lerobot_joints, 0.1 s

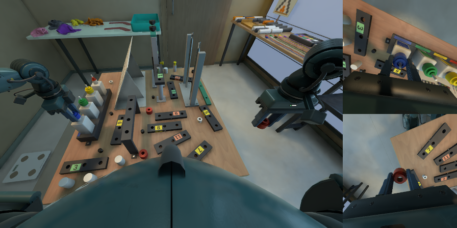R joints 129 75 -124 130 -80 87 -129, 335 -300 231, 1 0 -100, -1 100 0, 35. L joints 96 75 -104 100 -90 81 131, 430 417 152, 1 0 -100, 96 28 1, 35. Torso joints 384. Base. Head 0 50. Camera 106 0 547, 64 0 -77, 0 -100 0
{"right_j1.pos": 128.8, "right_j2.pos": 74.8, "right_j3.pos": -123.8, "right_j4.pos": 129.6, "right_j5.pos": -80.3, "right_j6.pos": 86.6, "right_j7.pos": -128.8, "right_grip.pos": 32, "left_j1.pos": 95.6, "left_j2.pos": 74.7, "left_j3.pos": -103.7, "left_j4.pos": 99.7, "left_j5.pos": -90.4, "left_j6.pos": 81.1, "left_j7.pos": 131.3, "left_grip.pos": 32, "t1.pos": 383.6, "forward.pos": 0.0, "left.pos": 0.0, "turn_left.pos": 0.0, "pan.pos": 0.0, "tilt.pos": 50.0}

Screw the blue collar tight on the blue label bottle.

{"right_j1.pos": 128.8, "right_j2.pos": 74.8, "right_j3.pos": -123.8, "right_j4.pos": 129.6, "right_j5.pos": -80.3, "right_j6.pos": 86.6, "right_j7.pos": -128.8, "right_grip.pos": 0, "left_j1.pos": 94.4, "left_j2.pos": 75.0, "left_j3.pos": -102.3, "left_j4.pos": 100.1, "left_j5.pos": -91.1, "left_j6.pos": 81.0, "left_j7.pos": 104.6, "left_grip.pos": 0, "t1.pos": 383.7, "forward.pos": -0.1, "left.pos": 0.0, "turn_left.pos": 0.0, "pan.pos": 0.1, "tilt.pos": 49.9}
